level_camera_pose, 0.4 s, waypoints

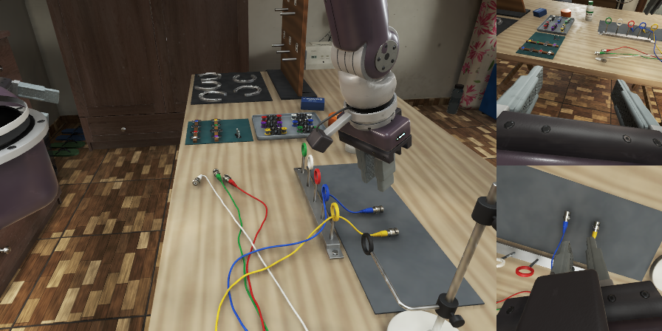R 208 309 480, 29 94 16, 54 -2 -84, 21. L -410 248 661, 92 32 25, 22 11 -97, 94. Camera 423, -1 51 86, 100 1 0
R552577370529594516554498416021 L398562415592532525522511403094

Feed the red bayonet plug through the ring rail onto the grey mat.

R532579381525595521587488451022
